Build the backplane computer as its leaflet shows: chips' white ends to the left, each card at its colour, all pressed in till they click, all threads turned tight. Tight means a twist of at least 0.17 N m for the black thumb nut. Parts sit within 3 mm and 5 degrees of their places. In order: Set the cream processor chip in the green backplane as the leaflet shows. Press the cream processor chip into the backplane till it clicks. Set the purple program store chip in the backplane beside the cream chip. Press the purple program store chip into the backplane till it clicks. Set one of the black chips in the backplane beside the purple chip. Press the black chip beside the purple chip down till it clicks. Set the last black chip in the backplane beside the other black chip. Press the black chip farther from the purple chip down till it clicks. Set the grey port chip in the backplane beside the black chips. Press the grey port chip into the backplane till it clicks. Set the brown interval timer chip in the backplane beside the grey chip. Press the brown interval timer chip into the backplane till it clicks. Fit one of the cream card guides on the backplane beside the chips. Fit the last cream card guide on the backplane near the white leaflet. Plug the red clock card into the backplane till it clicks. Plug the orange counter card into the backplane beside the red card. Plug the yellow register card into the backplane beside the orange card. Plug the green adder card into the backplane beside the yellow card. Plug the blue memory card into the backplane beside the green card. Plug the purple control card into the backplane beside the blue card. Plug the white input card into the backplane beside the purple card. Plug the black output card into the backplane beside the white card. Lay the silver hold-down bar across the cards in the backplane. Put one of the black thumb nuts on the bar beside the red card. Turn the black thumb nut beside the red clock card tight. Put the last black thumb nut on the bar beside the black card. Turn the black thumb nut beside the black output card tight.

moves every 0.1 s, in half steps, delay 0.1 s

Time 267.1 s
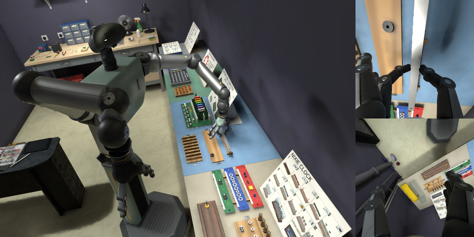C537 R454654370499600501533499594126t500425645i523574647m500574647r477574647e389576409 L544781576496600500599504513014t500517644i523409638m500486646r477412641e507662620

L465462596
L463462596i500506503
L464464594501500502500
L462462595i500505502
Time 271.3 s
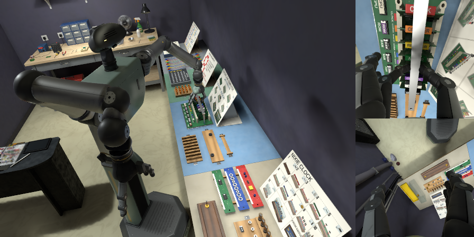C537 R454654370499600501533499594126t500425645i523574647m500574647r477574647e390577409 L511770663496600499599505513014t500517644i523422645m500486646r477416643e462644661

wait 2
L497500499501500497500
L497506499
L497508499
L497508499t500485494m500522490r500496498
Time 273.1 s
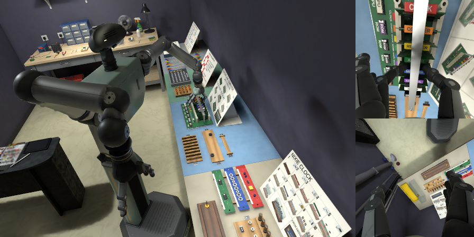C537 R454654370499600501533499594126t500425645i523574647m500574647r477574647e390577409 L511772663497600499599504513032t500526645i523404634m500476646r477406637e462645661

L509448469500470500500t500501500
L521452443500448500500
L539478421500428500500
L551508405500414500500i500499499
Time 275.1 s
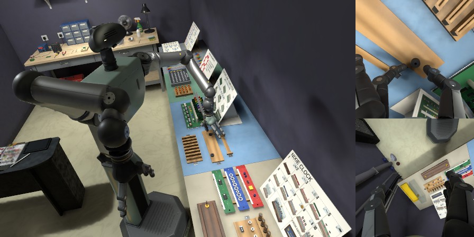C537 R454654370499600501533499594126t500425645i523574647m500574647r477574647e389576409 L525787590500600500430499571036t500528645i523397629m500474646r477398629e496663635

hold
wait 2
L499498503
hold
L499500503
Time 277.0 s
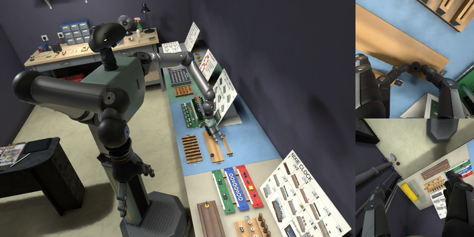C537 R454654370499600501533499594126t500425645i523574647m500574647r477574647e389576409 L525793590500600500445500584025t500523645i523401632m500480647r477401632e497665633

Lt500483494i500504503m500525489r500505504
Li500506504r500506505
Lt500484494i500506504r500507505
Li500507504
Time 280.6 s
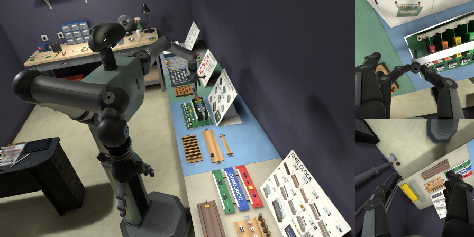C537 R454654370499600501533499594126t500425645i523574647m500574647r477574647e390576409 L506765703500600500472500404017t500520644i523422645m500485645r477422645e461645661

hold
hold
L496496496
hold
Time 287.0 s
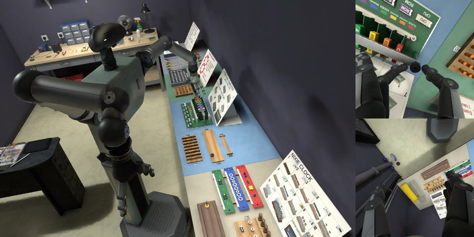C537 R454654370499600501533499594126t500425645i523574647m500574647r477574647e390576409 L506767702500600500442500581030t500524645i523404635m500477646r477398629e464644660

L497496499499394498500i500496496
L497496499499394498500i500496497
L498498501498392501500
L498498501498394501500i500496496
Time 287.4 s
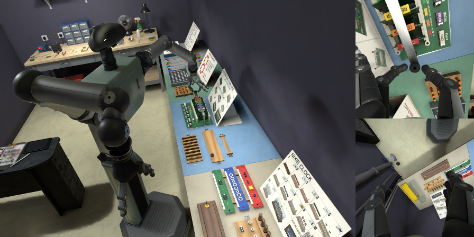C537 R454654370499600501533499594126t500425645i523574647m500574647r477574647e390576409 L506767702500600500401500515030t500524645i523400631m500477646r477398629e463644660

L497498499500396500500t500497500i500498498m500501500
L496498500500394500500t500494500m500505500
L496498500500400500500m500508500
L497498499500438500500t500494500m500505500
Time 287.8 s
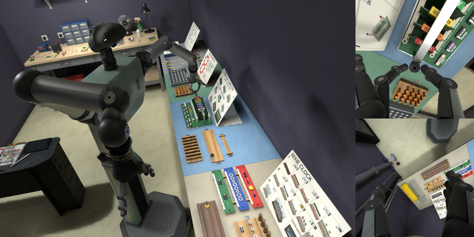C537 R454654370499600501533499594126t500425645i523574647m500574647r477574647e390576409 L506767702500600500419500441024t500521645i523397629m500479646r477398629e464644660

L499500498500476500500t500499500m500501500
L499502498t500491497i500503502m500512496r500502502
L499502498500508500500t500484493i500506505m500523490r500506505
L499502498500546500500t500478490i500506505m500531484
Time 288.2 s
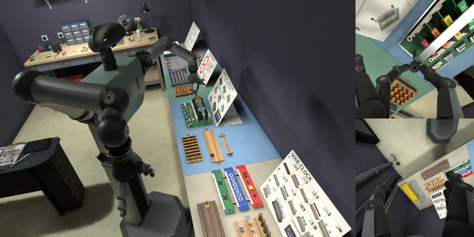C537 R454654370499600501533499594126t500425645i523574647m500574647r477574647e390576409 L506767702499600500432500427020t500519645i523399630m500481647r477398630e464645660

L499500498499586498500i500506505r500506505
L497498499501604497500t500479491i500506505r500506505
L499498498502606499500i500507505r500507505
L499498498502608499500i500507504r500507505
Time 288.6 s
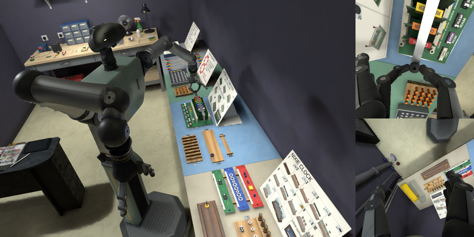C537 R454654370499600501533499594126t500425645i523574647m500574647r477574647e390576409 L506768702500600500402500480017t500518644i523406636m500483646r477405636e464644660

L498498496500610500500i500507504
L498498496500608500500i500507504r500505503
L498498496500608500500i500507504
L498498496500610500500i500507504
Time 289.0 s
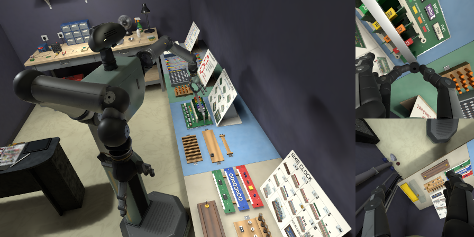C537 R454653370499600501533499594126t500425645i523574647m500574647r477574647e390576409 L506768702500600500418500557017t500518645i523414641m500483646r477412641e464644660

L498498496502608499500i500507503m500529486r500504502
L498498496502608499500
L496498496500610500500
L496498496500608500500i500501501r500503502e497506499
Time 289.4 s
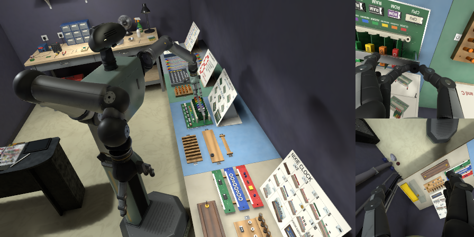C537 R454654370499600501533500594126t500425645i523574647m500574647r477574647e390576409 L506768702500600500484500599017t500518645i523422644m500483646r477416643e464644660

L496498497500608500500
L496498497500608500500
L496498496500608500500
L496498497500606500500r500499499
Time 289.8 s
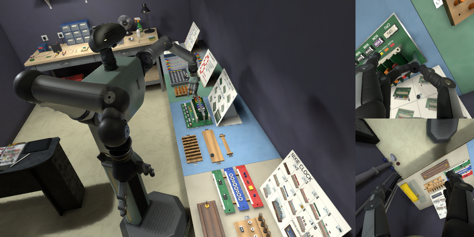C537 R454654370499600501533499594126t500425645i523574647m500574647r477574647e390577409 L506768702500600500561500579017t500518645i523422645m500483646r477419644e464644660

L495498498500608500500
L495498498500608500500
L495498498502608499500r500501500
L495498498502610499500
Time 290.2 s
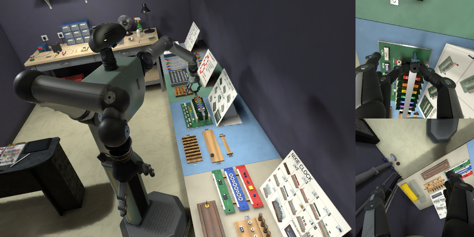C537 R454654370499600501533499594126t500425645i523574647m500574647r477574647e390577409 L506768702500600500599500512017t500518645i523422645m500483646r477418643e464644660

L496498500500608500500r500503501
L496498500500608500500r500503501
L496498500502606499500
L496498500502608499500
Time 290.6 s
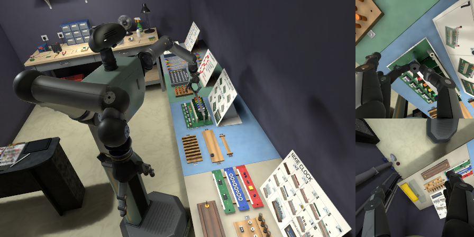C537 R454654370499600501533499594126t500425645i523574647m500574647r477574647e390577409 L506768702500600500577500436017t500518645i523422645m500483646r477421645e464644660

L496496502500600500500t500484493m500522490
L496496502500564500500t500494498m500508497
L496496500500524500500t500501500m500500501r500499500
Lm500499500
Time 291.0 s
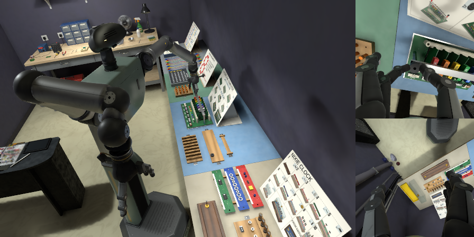C537 R454654370499600501533499594126t500425645i523574647m500574647r477574647e390577409 L506768702500600500529500404019t500519645i523422645m500483646r477422645e465644660

hold
L497496499t500500499m500499499
Lt500502500m500497500
L498496501500498500500t500503500m500497500
L497496499500468500500t500503500m500498500
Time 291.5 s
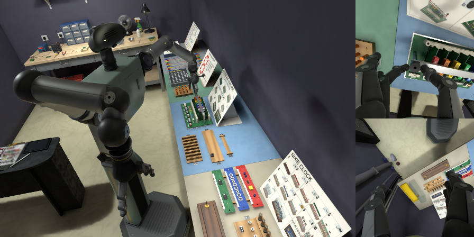C537 R454654370499600501533499594126t500425645i523574647m500574647r477574647e390577409 L506767702499600500529500404024t500522645i523422645m500480646r477421645e464644660

L497496499500426500500
L497496499500402500500i500495498r500496498
L496496497500394500500i500487493r500487493
L496498497500396500500i500485491m500499501r500486492
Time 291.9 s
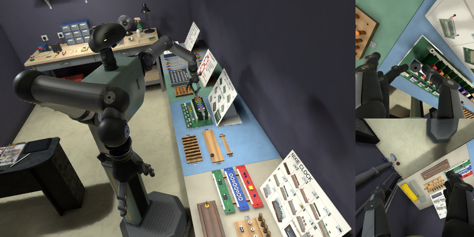C537 R454654370499600501533499594126t500425645i523574647m500574647r477574647e390577409 L506767702499600500574500433028t500524645i523420644m500479646r477419644e464644660

L498498496500394500500i500484489r500484489
L498498496500396500500i500487491m500499501
L497498499500394500500i500491493m500499500r500491493
L497498499500394500500i500494495r500494495
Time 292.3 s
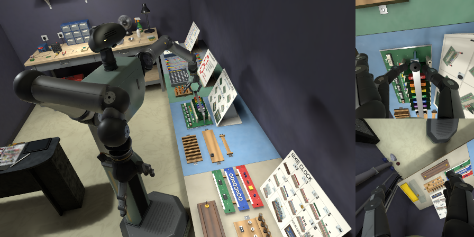C537 R454654370499600501533499594126t500425645i523574647m500574647r477574647e390577409 L506767702500600500600500505029t500524645i523401633m500478647r477402633e464644660

L497498499500396500500
L497498499500396500500
L499498498500394500500r500498498
L498498496500394500500
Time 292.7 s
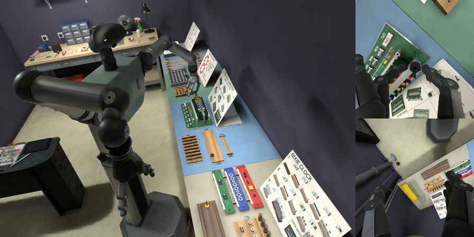C537 R454654370499600501533499594126t500425645i523574647m500574647r477574647e390577409 L506767702500600500567500574030t500524645i523398629m500477647r477400631e464644660

L498498496500396500500
L497496499499398498500
L497498499497396499500
L497498499498396501500
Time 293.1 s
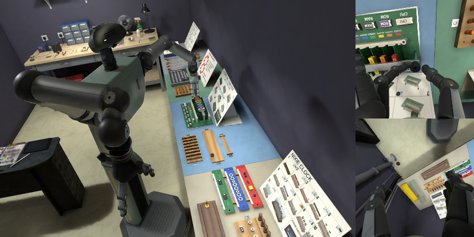C537 R454654370499600501533499594126t500425645i523574647m500574647r477574647e390577409 L506767702500600500495500600030t500524645i523398629m500477647r477399631e464643660

L499498498500396500500
L500498500500396500500
L497498499500394500500
L497498499498394501500
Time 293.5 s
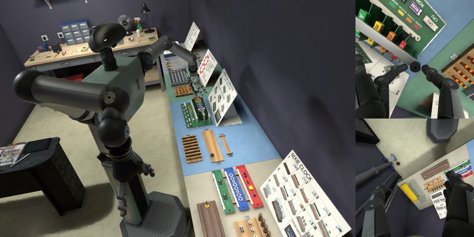C537 R454654370499600501533499594126t500425645i523574647m500574647r477574647e390577409 L506767702500600500426500567030t500524645i523398629m500477647r477399631e464644660

L497496499500396500500
L497498499500396500500
L497498499500396500500
L498498501500396500500
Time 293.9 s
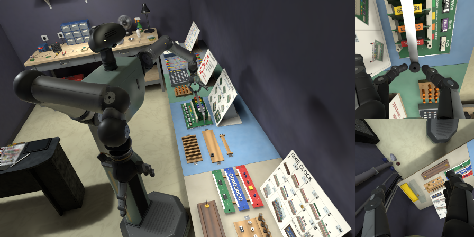C537 R454654370499600501533499594126t500425645i523574647m500574647r477574647e390577409 L506767702500600500400500495030t500524645i523398629m500477647r477399631e464644660

L497498499500396500500t500499500m500501500r500498498
L497498499499396498500t500496500m500504500
L496498500499398498500t500495500m500505500
L496498500500426500500t500495500m500505500
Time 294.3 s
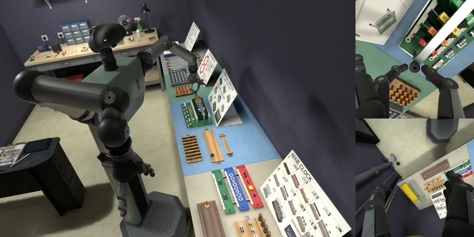C537 R454654370499600501533499594126t500425645i523574647m500574647r477574647e390577409 L506767702500600500432500427026t500523645i523398629m500479647r477400631e464644660

L497498499500468500500t500495500m500505500
L499500498t500498500m500501500
L497502499500502500500t500494498i500501501m500509497r500498498
L499502498500532500500t500487494i500505505m500521491r500501501
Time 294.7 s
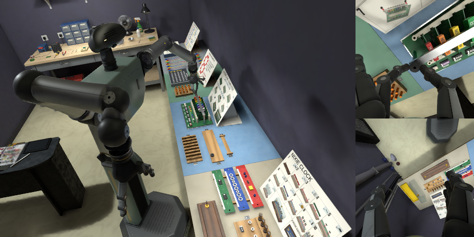C537 R454654370499600501533499594126t500425645i523574647m500574647r477574647e390577409 L506767702500600500451500413021t500520645i523398629m500481647r477400632e464644660

L499500498500574500500t500479490i500506505m500531484r500504503
L499500498500600500500t500480491i500506505r500506505
L499498498500604500500i500506505m500530485r500507505
L498498496500604500500i500506505r500507505
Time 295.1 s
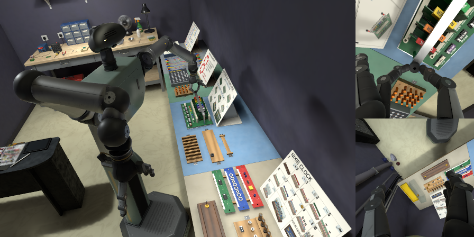C537 R454654370499600501533499594126t500425645i523574647m500574647r477574647e390577409 L506768702499600500413499451017t500518644i523403634m500483646r477405635e464645660

L498498496501608497500i500507505
L498498496499606498500r500506504
L498498496500606500500
L498498496502604499500i500503502r500504502
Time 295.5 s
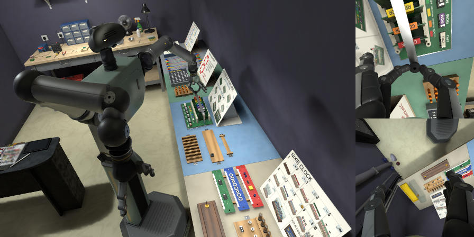C537 R454654370499600501533499594126t500425645i523574647m500574647r477574647e390577409 L506768702500600500404500528017t500518644i523411640m500483646r477412640e464644660

L498498496502604499500i500504502
L496498497500606500500r500502501
L496498497500606500500r500504502
L496498496500604500500i500504502
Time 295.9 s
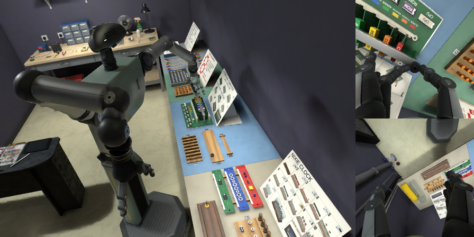C537 R454654370499600501533499594126t500425645i523574647m500574647r477574647e390577409 L506768702500600500451500587017t500518644i523415642m500484646r477415642e465644660

L496498496502606499500
L496498497502604499500i500504502r500503501
L496496497500604500500
L495496498500604500500t500480491i500503501r500503501e497506499
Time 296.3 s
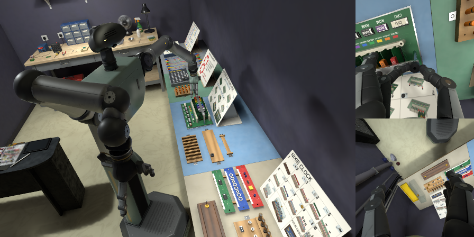C537 R454654370499600501533500594126t500425645i523574647m500574647r477574647e390577409 L506768702500600500527500596017t500518644i523418644m500484646r477420644e465644660

L495498498500606500500
L495496498502608499500i500503501r500502501
L495496498502608499500
L496496500502606499500
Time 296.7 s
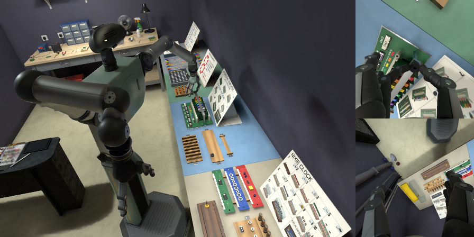C537 R454654370499600501533499594126t500425645i523574647m500574647r477574647e390577409 L506768702500600500588500548017t500518644i523422645m500484646r477422645e464644660

L496496500502604499500
L496496500502606499500
L496496502500608500500
L496496502500606500500
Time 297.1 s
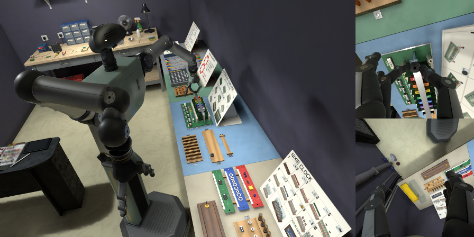C537 R454654370499600501533499594126t500425645i523574647m500574647r477574647e390577409 L506768702500600500596500472017t500518644i523422645m500484646r477422645e464644660

L496496502502604499500
L496496502502606499500
L498496501502606499500t500482492m500527487
L498496501500574500500t500492497m500513495
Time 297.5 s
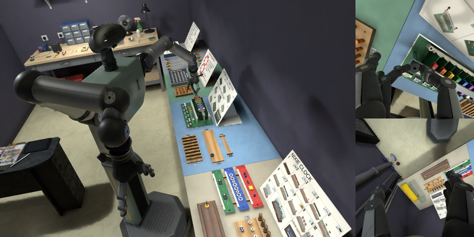C537 R454654370499600501533499594126t500425645i523574647m500574647r477574647e390577409 L506768702499600500548500412017t500518644i523422645m500484646r477423645e465644660

L498494501499532498500t500501500m500501500
Lm500499500
hold
L497496499t500500499m500499500
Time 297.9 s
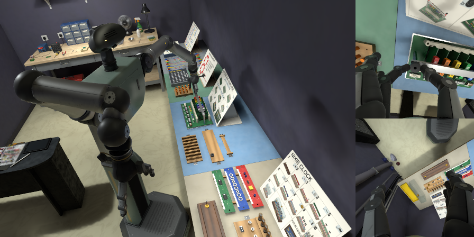C537 R454654370499600501533499594126t500425645i523574647m500574647r477574647e390577409 L506768702500600500526500403021t500521645i523422645m500482646r477423645e465644660

Lt500501500m500498500
Lt500502500m500497500
L497498499500482500500
L497496499500440500500
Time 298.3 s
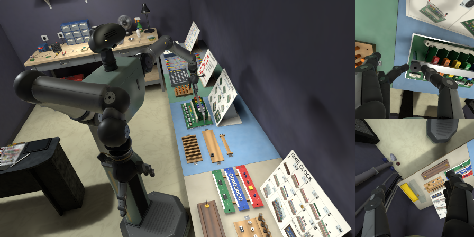C537 R454654370499600501533499594126t500425645i523574647m500574647r477574647e390577409 L506767702500600500527500404024t500522645i523422645m500480646r477423645e465643660

L496496497500406500500
L496496497500394500500
L496498497498392501500
L496498497498390501500i500491495m500499500r500491495
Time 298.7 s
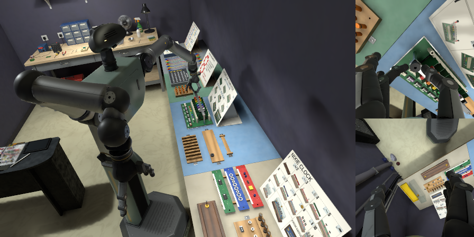C537 R454654370499600501533499594126t500425645i523574647m500574647r477574647e390577409 L506767702500600500582500442026t500523645i523422645m500479646r477423645e465643660

L496498497500390500500t500501500i500486492r500486492
L496498497500390500500i500486492m500498500r500486492
L498498496500388500500i500488493r500487492
L498498496500388500500t500501500i500491494r500490493
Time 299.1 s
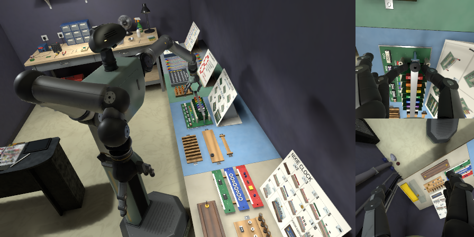C537 R454654370499600501533499594126t500425645i523574647m500574647r477574647e390577409 L506767702500600500598500521028t500524645i523409638m500478646r477410638e464643660

L496498497498392501500i500491493r500491493
L497498499498390501500i500493494r500493494
L499498498500388500500
L499498498500390500500
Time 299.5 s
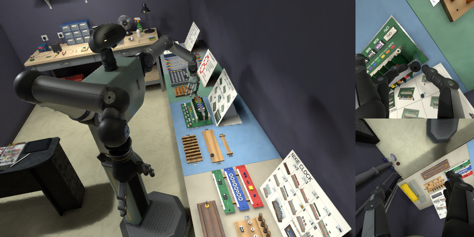C537 R454654370499600501533499594126t500425645i523574647m500574647r477574647e390577409 L506767702500600500551501586030t500524645i523399631m500477646r477400631e464643660

L497498499500392500500
L497498499500390500500
L497498499500390500500
L497498499500390500500
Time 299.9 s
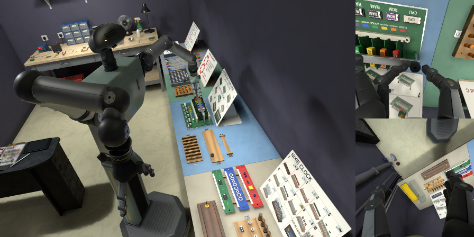C537 R454654370499600501533499594126t500425645i523574647m500574647r477574647e390577409 L506767702500600500472500596030t500524645i523398629m500477646r477398629e464643660

L497498499500392500500
L497498499498390501500
L498496501497388499500
L498496501500390500500
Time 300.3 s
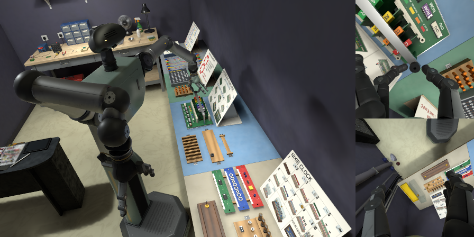C537 R454654370499600501533499594126t500425645i523574647m500574647r477574647e390577409 L506767702499600499411500545030t500524645i523398629m500477646r477398629e464644660

L497498499500392500500
L496500497500390500500
L497498499500390500500t500497500m500502500
L498496501500392500500t500495500m500506500
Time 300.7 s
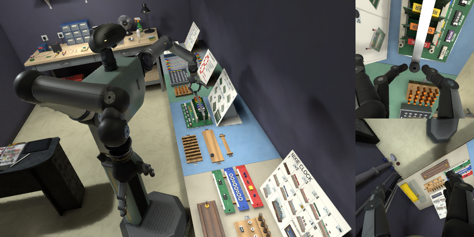C537 R454654370499600501533499594126t500425645i523574647m500574647r477574647e390577409 L506767702500600500406500466030t500524645i523398629m500477646r477398629e464644660

L496498500500406500500m500509500
L496500500500450500500t500495500m500504500
L497500499t500495500m500499500
Lt500498499m500504498
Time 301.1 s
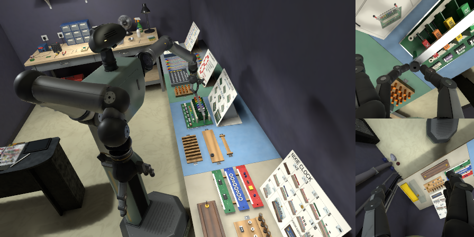C537 R454654370499600501533499594126t500425645i523574647m500574647r477574647e390577409 L506767702500600500437500423021t500520645i523398629m500482647r477398629e464644660

L499500498500518500500t500490496i500503503m500517493r500502502
L499500498499558498500t500483493i500505504m500529487r500505504
L499500498499594498500t500480491i500506505m500532484r500506505
L498500496502610499500i500506505m500530485r500506505
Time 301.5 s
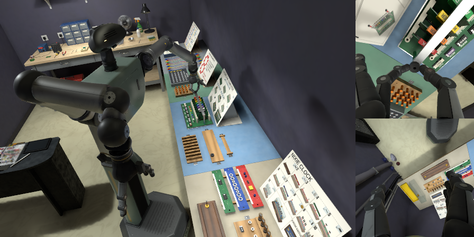C537 R454654370499600501533499594126t500425645i523574647m500574647r477574647e390577409 L506768702500600500417500444018t500519645i523401632m500483646r477401632e464644660

L498498496502610499500i500506505r500506505
L498498496500610500500i500507505r500507505
L498498496500610500500i500507505r500507504
L496498497500612500500i500507504r500507504
